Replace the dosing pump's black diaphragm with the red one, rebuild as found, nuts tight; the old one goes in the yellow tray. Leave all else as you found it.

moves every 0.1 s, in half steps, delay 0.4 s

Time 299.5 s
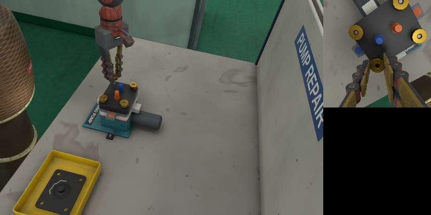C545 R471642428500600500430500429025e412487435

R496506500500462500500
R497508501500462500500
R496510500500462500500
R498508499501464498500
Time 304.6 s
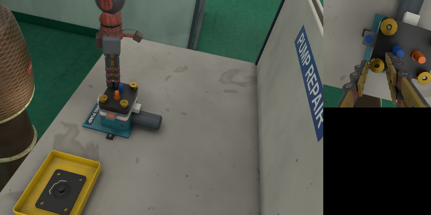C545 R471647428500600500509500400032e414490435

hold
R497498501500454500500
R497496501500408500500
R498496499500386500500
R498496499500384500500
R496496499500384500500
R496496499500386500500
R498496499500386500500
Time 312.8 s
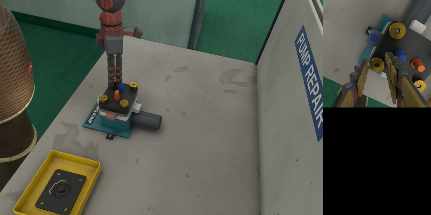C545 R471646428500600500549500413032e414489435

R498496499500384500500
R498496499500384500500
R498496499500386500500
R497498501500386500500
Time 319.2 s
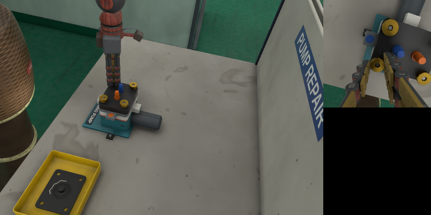C545 R471646428500600500509500400029e414489435

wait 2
R498496499500458500500
R498496499500414500500
R498496499500394500500
R497498501500392500500
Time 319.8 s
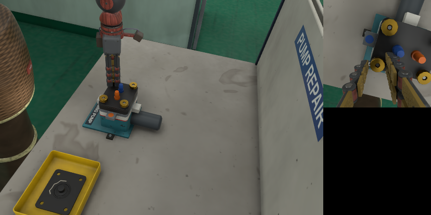C545 R471647428500600500509500400032e414489435

R497498501500392500500
R496498499500392500500
R496496499500392500500
R498496499500392500500
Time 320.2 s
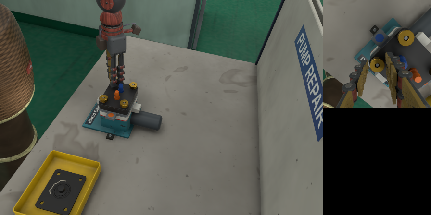C545 R471646428500600500570500429032e414489435

R498496499500392500500
R498498499502392501500
R498498499502392501500
R498496499500392500500
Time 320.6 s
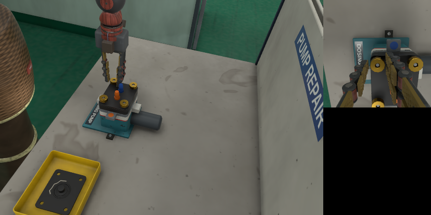C545 R471647428500600500599500489032e414489435

R498496499501392498500
R497496501501392498500
R497498501500392500500
R498498499500400500500
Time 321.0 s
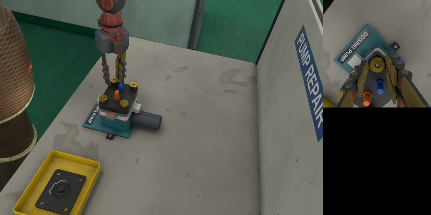C545 R471647428500600500572500570032e414490435

R498498499500436500500
hold
R498496499500496500500
R498496499500500500482
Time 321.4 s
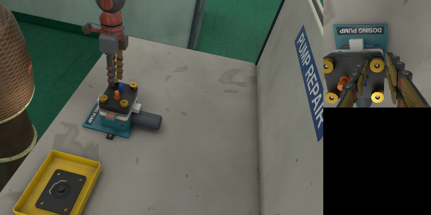C545 R471647428500600500503500600032e414490435

hold
Re510498502
hold
hold
hold
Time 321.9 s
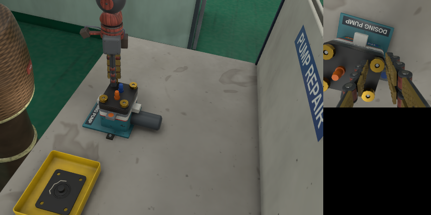C545 R471647428500600500492500600032e414490435

hold
hold
hold
hold
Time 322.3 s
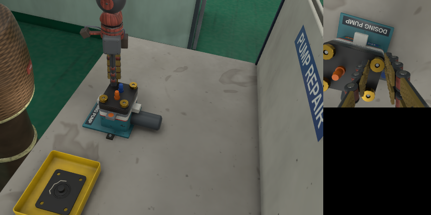C545 R471647427500600500493500600026e415489435

hold
hold
R497496501500544500500
R497496501500590500500
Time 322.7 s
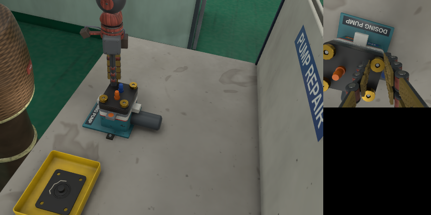C545 R471647427500600500493500600025e415489435

R497496501500610500500
R497496501500610500500
R497496501500610500500
R497496501500608500500
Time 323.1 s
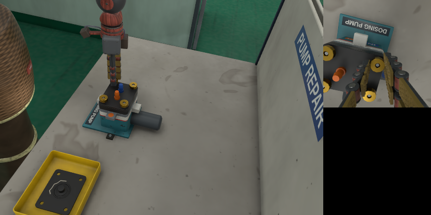C545 R471647427500600500503500600025e415489435

R497496501500590500500
R497496501500570500500
R497496501500560500500
R497496501500558500500
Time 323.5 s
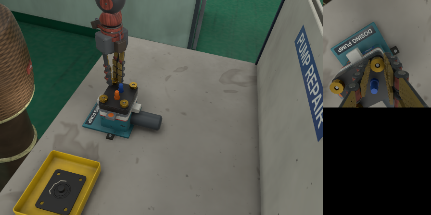C545 R471647428500600500574500567025e414489435

R497496501499558502500
R497496501500560500500
R498496499500560500500
R496496499500560500500
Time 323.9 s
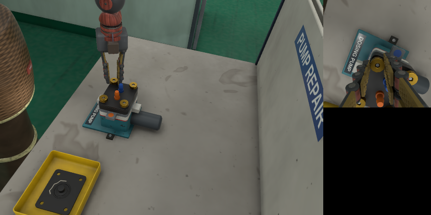C545 R471647428501600500598499518025e414489435

R496496499500558500500
R496496499500560500500
R496496499500562500500
R494498498499558502500
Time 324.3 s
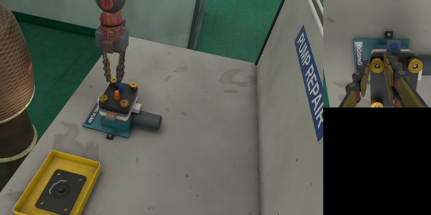C545 R472647428500600500596500471025e414489435

R496498500499538502500
R497496501500516500500
hold
hold
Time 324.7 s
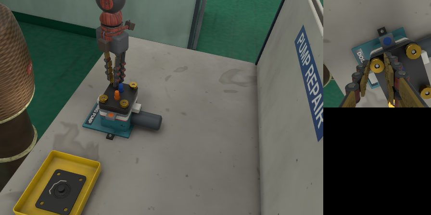C545 R472647428501600500577500436026e414489435

R497496501500502500510
R497496501500502500508
hold
hold
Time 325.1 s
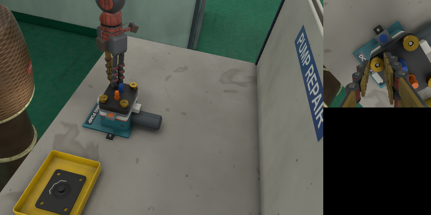C545 R471647428500600500569500428025e414489435

hold
R498498499
R498488499
R498472499
R498452499
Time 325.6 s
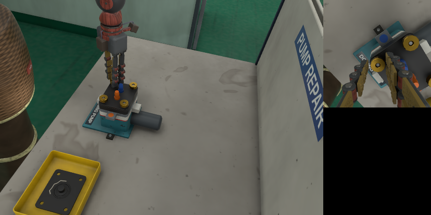C545 R471646428500600500568500427033e414489435

R496438499
R491434494500500500537
R482438486
R467446474
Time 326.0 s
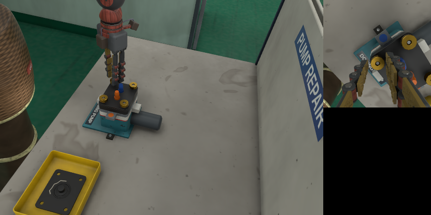C545 R471643428500600500568500427033e413488435

R454452465
R450460463
R460470469
R475482482
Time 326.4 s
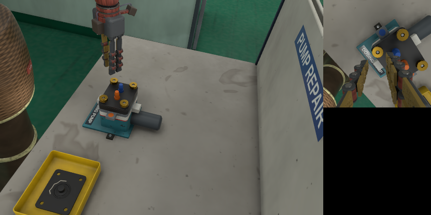C545 R469630426501600500568499427033e405480435

hold
R498496499
hold
hold
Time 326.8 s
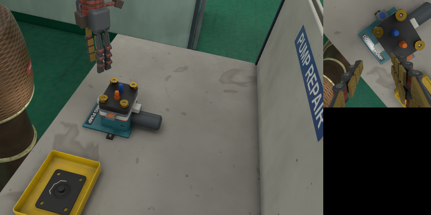C545 R460623419501600500568500427062e394474433

hold
hold
hold
hold
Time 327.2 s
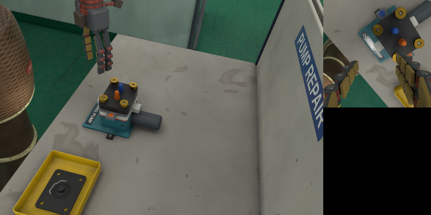C545 R460623418500600500568500427070e394474433

hold
hold
hold
hold
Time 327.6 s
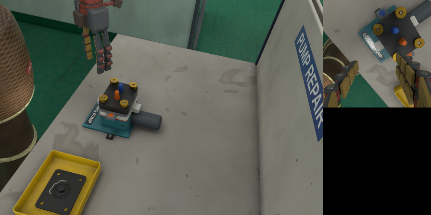C545 R460623418500600500568500427070e394474433

hold
hold
hold
hold
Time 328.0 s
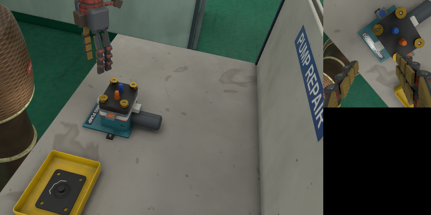C545 R460623418500600500568500427070e394474433

hold
hold
hold
hold
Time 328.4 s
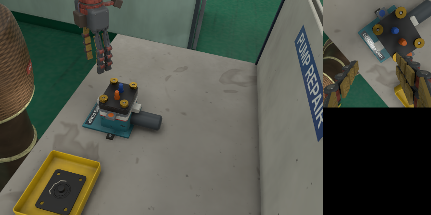C545 R460623418500600500568500427070e394474433

done
